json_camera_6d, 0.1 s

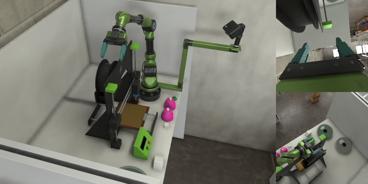R -127 -172 1126, -22 94 -28, 97 17 -20, 84. Camera 1930, 0 -76 -65
{"arm": {"position": [-0.127, -0.172, 1.126], "rotation": [0.140, 0.313, 0.940, 0.966, 0.166, -0.199], "gripper": 0.084}}

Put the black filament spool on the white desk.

{"arm": {"position": [-0.156, -0.168, 1.138], "rotation": [0.120, 0.381, 0.917, 0.966, 0.169, -0.197], "gripper": 0.084}}
